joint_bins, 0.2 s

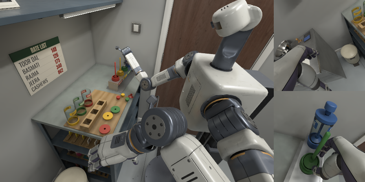R joints 41 13 40 81 -48 -87 65, 511 -657 998, 25 -14 -96, -42 -91 3, 32, tips 15 23 124, 24 70 125, 6 70 125, -10 41 64, -22 40 56. L joints 121 88 -97 140 -100 82 -127, 400 310 1185, 0 0 -100, -100 0 0, 96, tips 15 12 123, 21 -106 124, 4 -106 125, -13 -107 122, -28 -104 102. Torso joints 779. Base. Camera 350 499 1589, 2 -79 -61, -99 -9 7

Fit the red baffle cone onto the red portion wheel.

104 125 123 164 153 118 114 83 128 128 128 128 128 128 128 128 128 128 128 128 128 128 128 128 128 128 128 128 128 128 255 128 128 128 128 128 128 128 128 128 128 128 128 128 128 128 129 128 128 128
